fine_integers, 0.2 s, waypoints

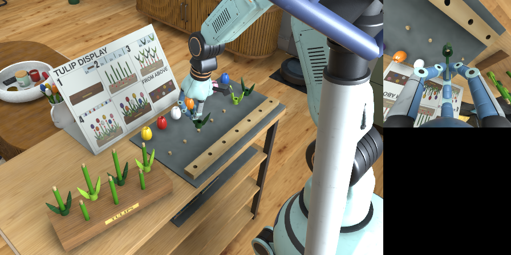R 414 -24 141, 15 7 -99, -2 100 6, 3, tips 0 -9 147, 8 6 148, -7 4 146. Base. Camera -118 590 833, 48 -55 -68, -76 -65 0
41403,-2412,14051,-275,29921,984,263,0,-947,14726,801,587,14768,-740,427,14622,0,0,0

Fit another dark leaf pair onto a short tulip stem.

40400,2809,15347,-2545,29949,1208,0,0,-248,14405,112,-179,14335,-311,177,14423,-15,-17,0
